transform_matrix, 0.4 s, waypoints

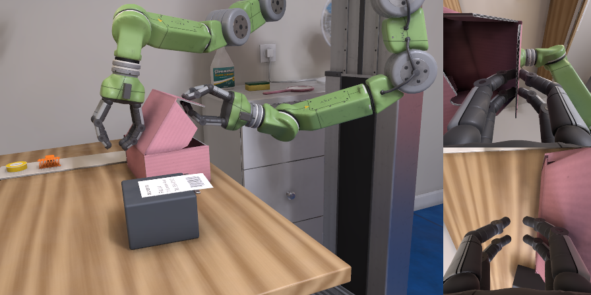R 652 -44 94, 24 -3 -97, -96 12 -25, 20, tips 18 -19 147, 18 18 147, -18 18 146, -18 -19 146. L 482 -16 169, 91 -27 30, -30 4 95, 0, tips 18 8 146, 18 -6 146, -18 -6 146, -18 8 146. Base. Camera 877 833 310, -47 -84 -27, -86 50 -5
right matrix: -0.126 -0.962 0.244 0.652 -0.992 0.122 -0.034 -0.044 0.003 -0.246 -0.969 0.094; gripper: 0.020; thumb: 0.018 -0.019 0.147; index: 0.018 0.018 0.147; middle: -0.018 0.018 0.146; ring: -0.018 -0.019 0.146
left matrix: 0.268 -0.302 0.915 0.482 0.962 0.036 -0.270 -0.016 0.049 0.953 0.300 0.169; gripper: 0.000; thumb: 0.018 0.008 0.146; index: 0.018 -0.006 0.146; middle: -0.018 -0.006 0.146; ring: -0.018 0.008 0.146
base: 0.000 0.000 0.000

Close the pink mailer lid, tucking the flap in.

right matrix: -0.127 -0.962 0.244 0.652 -0.992 0.122 -0.034 -0.044 0.003 -0.246 -0.969 0.094; gripper: 0.023; index: 0.018 0.021 0.147; middle: -0.018 0.020 0.147
left matrix: 0.264 -0.271 0.926 0.492 0.964 0.038 -0.264 -0.015 0.036 0.962 0.271 0.151; gripper: 0.005; thumb: 0.018 0.012 0.146; index: 0.018 -0.010 0.146; middle: -0.018 -0.008 0.145; ring: -0.018 0.013 0.146
